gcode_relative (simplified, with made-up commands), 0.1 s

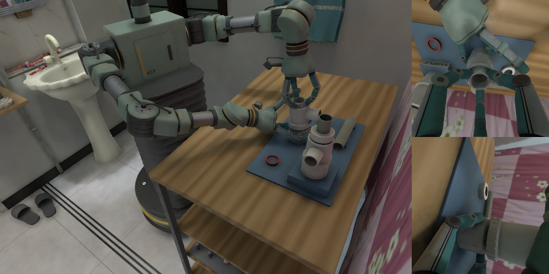R 571 274 843, 42 86 -30, 60 -1 80, 110, tips 0 -2 144, 96 55 128, -66 39 148. L 589 252 955, 13 6 -99, -86 51 -8, 35, tips 0 24 146, 23 -13 146, -23 -14 146. Base. Camera 1053 -327 1399, -69 36 -63, 53 84 -10

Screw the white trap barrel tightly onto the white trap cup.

T1 G91 G1 X0.0 Y0.0 Z0.0 A0.0 B0.0 C0.0 S95.4
T2 G91 G1 X1.8 Y0.7 Z-0.1 A0.0 B0.0 C0.0 S20.6
